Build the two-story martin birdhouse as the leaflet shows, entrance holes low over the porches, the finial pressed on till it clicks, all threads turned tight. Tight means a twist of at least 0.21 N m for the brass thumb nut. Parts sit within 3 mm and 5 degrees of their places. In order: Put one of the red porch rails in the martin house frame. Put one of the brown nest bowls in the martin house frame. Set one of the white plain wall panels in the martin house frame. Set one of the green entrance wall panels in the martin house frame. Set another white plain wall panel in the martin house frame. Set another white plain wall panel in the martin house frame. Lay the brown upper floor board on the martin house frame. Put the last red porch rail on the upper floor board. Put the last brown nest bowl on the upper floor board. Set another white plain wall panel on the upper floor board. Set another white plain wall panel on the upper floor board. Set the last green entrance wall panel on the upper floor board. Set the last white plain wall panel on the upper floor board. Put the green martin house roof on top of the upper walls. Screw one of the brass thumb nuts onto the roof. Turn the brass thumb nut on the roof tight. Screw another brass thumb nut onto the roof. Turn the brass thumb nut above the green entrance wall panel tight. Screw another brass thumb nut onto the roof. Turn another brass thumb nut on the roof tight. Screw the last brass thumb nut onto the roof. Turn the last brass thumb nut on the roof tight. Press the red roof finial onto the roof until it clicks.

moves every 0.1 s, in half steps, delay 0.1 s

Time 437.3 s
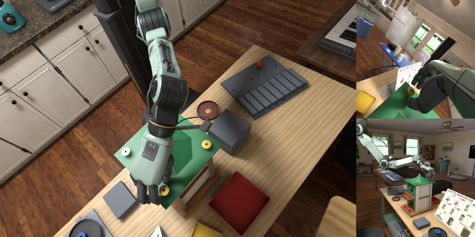C558 R461640283488596477456474414036t519529649i530584650m508583650r487548579e459607407

R503498488
R507498486
R511500485500500498500
R515500479
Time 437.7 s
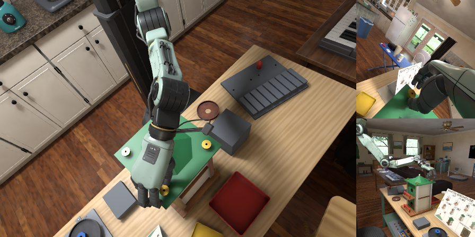C558 R463640280488597477456474414039t518526649i530584650m508583650r487548579e460605405

R515500473t502503500
R507500468t503505500
R496500464
R483500467t502508499
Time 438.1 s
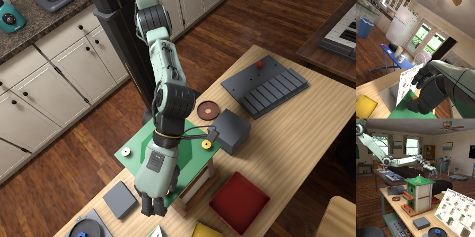C558 R465640275489597477456474414041t520524649i530584650m508583650r487548579e461601401

R473498473t499508499
R465496486
R466496500500500500500t497503500
R473498513t497500500
